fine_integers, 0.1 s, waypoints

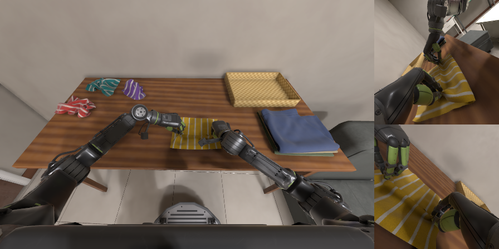R 473 -136 787, 22 0 -97, 97 7 22, 0, tips 15 43 122, 21 55 126, 4 55 124, -12 50 122, -27 52 109. L 487 39 791, 9 -31 -95, -7 95 -31, 0, tips 14 -43 124, 23 -53 126, 4 -52 124, -12 -47 121, -28 -49 109. Base. Head 0 52. Camera 98 0 1352, 62 0 -79, 0 -100 0
47276,-13575,78730,20224,21676,2249,0,1487,4292,12249,2114,5520,12556,387,5493,12438,-1216,4993,12186,-2727,5184,10933,48682,3918,79101,-1336,30229,-4830,0,1393,-4261,12426,2259,-5312,12616,378,-5236,12440,-1240,-4742,12124,-2804,-4908,10893,0,0,0,0,9060

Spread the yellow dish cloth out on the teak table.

47058,-13682,78723,20156,21724,2342,512,1487,3492,12449,2114,5920,12556,387,5993,12538,-1216,5793,12186,-2826,6184,10933,48667,4112,78992,-1452,30162,-4992,325,1494,-3561,12426,2059,-5912,12617,378,-6036,12540,-1240,-5542,12124,-2804,-5808,10893,-3,-56,-1,19,9049
